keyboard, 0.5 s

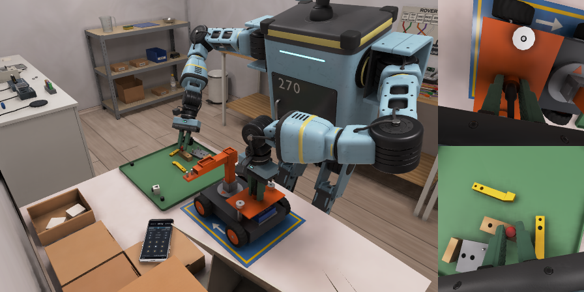R -167 668 1114, -19 80 -57, -94 1 33, 15. L 99 588 707, 0 100 0, -63 0 77, 23. Base. Camera 1517, -1 51 86, 100 2 0

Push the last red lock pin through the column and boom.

R> r16 x15 L> x23
